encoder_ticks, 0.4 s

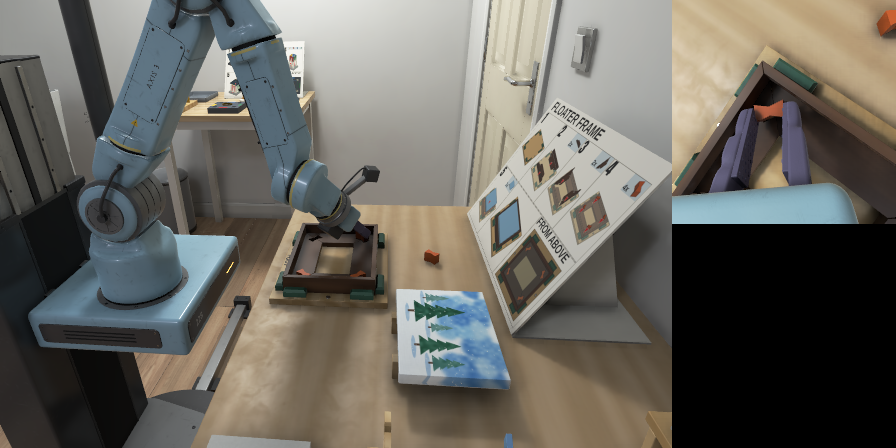R joints 1 25 -2 140 107 43 8, 483 83 849, 50 50 -70, 71 -71 0, 23. Torso joints 424. Camera 525 -696 1249, -11 89 -44, 99 11 -3
2054,2332,2023,3643,3264,2540,2139,23,424

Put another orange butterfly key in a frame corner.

2053,2352,2020,3643,3275,2555,2115,0,424
